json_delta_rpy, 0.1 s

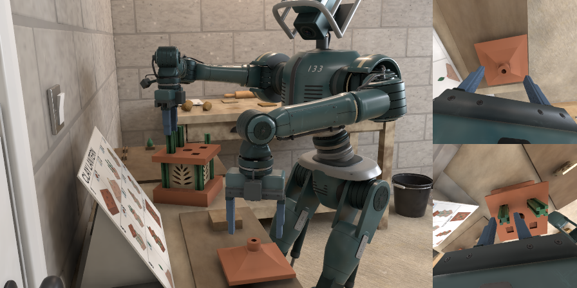R 512 -136 217, 1 0 -100, -77 -64 -1, 38. L 589 351 104, 1 0 -100, -68 73 -1, 84. Base. Camera 1089 965 479, -54 -81 -24, -83 56 -3

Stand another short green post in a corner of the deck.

{"right": {"position": {"x": -9.5, "y": -9.6, "z": 6.3}, "rotation": {"roll": 0.0, "pitch": 0.0, "yaw": -1.6}}}
